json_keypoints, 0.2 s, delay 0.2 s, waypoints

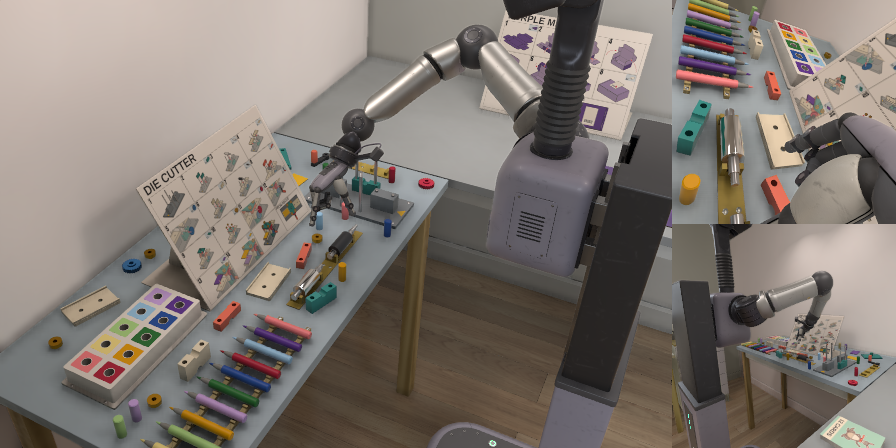R 470 -15 124, -30 23 -93, 63 78 -1, 56, tips 13 -7 104, 13 85 105, 5 37 62, -9 34 55. Base. Camera -109 1080 1007, 37 -72 -59, -89 -46 0
{"arm": {"points": [506.8, -41.6, 235.3, 446.8, -44.0, 124.7, 494.2, 15.0, 123.6], "thumb": [12.8, -7.2, 104.2], "index": [12.5, 85.5, 105.0], "middle": [5.0, 36.8, 62.0], "ring": [-8.5, 34.2, 55.1]}, "base": [0.0, 0.0, 0.000]}

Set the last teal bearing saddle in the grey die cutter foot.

{"arm": {"points": [492.5, 75.8, 208.4, 438.7, 55.0, 96.5, 465.0, 126.2, 96.4], "thumb": [12.1, -7.0, 104.5], "index": [12.5, 85.5, 105.3], "middle": [5.0, 36.5, 61.9], "ring": [-8.5, 34.1, 54.6]}, "base": [-0.4, 0.2, 0.000]}
